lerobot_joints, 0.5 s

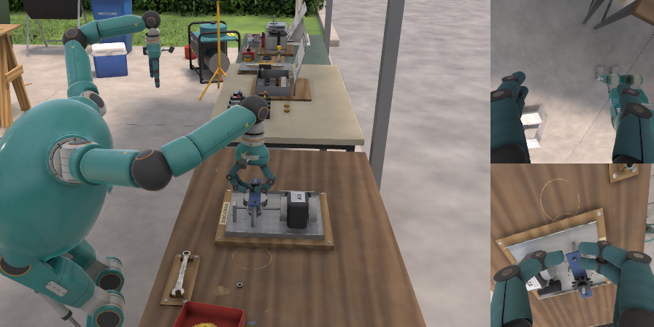R joints 117 87 -67 86 104 -107 -121, 529 -381 164, -3 1 -100, -86 50 3, 17, tips 0 -19 129, 12 15 130, -12 16 130. L joints 72 134 -33 100 -53 99 -85, 349 499 237, 0 0 -100, 0 -100 0, 126, tips 0 75 145, 12 -74 147, -12 -74 147. Torso joints 353. Base. Camera 240 -1543 829, 21 88 -44, 97 -23 0
{"right_j1.pos": 117.2, "right_j2.pos": 87.0, "right_j3.pos": -67.0, "right_j4.pos": 85.6, "right_j5.pos": 103.6, "right_j6.pos": -106.8, "right_j7.pos": -121.1, "right_grip.pos": 14, "right_thumb_x.pos": 0.0, "right_thumb_y.pos": -18.9, "right_thumb_z.pos": 128.6, "right_index_x.pos": 11.5, "right_index_y.pos": 15.5, "right_index_z.pos": 130.2, "right_middle_x.pos": -11.5, "right_middle_y.pos": 15.6, "right_middle_z.pos": 130.0, "left_j1.pos": 72.3, "left_j2.pos": 134.3, "left_j3.pos": -33.2, "left_j4.pos": 99.5, "left_j5.pos": -53.2, "left_j6.pos": 99.1, "left_j7.pos": -84.8, "left_grip.pos": 100, "left_thumb_x.pos": 0.0, "left_thumb_y.pos": 75.1, "left_thumb_z.pos": 145.4, "left_index_x.pos": 11.5, "left_index_y.pos": -74.1, "left_index_z.pos": 146.5, "left_middle_x.pos": -11.5, "left_middle_y.pos": -74.1, "left_middle_z.pos": 146.5, "t1.pos": 352.8, "forward.pos": 0.0, "left.pos": 0.0, "turn_left.pos": 0.0}

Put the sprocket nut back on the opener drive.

{"right_j1.pos": 111.1, "right_j2.pos": 100.1, "right_j3.pos": -65.5, "right_j4.pos": 82.7, "right_j5.pos": 103.1, "right_j6.pos": -106.1, "right_j7.pos": -125.4, "right_grip.pos": 13, "right_thumb_x.pos": 0.0, "right_thumb_y.pos": -16.7, "right_thumb_z.pos": 128.8, "right_index_x.pos": 11.5, "right_index_y.pos": 16.1, "right_index_z.pos": 131.1, "right_middle_x.pos": -11.5, "right_middle_y.pos": 16.3, "right_middle_z.pos": 130.9, "left_j1.pos": 72.3, "left_j2.pos": 134.3, "left_j3.pos": -33.1, "left_j4.pos": 99.5, "left_j5.pos": -53.2, "left_j6.pos": 99.2, "left_j7.pos": -84.8, "left_grip.pos": 100, "left_thumb_x.pos": 0.0, "left_thumb_y.pos": 75.1, "left_thumb_z.pos": 145.5, "left_index_x.pos": 11.5, "left_index_y.pos": -74.1, "left_index_z.pos": 146.5, "left_middle_x.pos": -11.5, "left_middle_y.pos": -74.1, "left_middle_z.pos": 146.5, "t1.pos": 352.8, "forward.pos": 0.0, "left.pos": 0.0, "turn_left.pos": 0.0}
